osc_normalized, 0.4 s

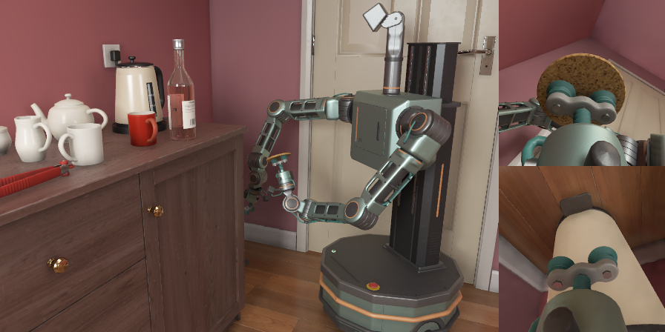R 453 -498 350, 19 -22 -96, 78 62 1, 40. L 421 -186 689, 11 -45 88, -56 70 43, 0. Camera 1047 1413 1133, -29 -92 -27, -95 30 -1

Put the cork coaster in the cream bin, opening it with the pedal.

[0.000, 0.000, -0.228, 0.000, 0.000, 0.000, -1.00, 0.000, 0.004, -0.222, 0.000, 0.000, 0.000, 1.00]
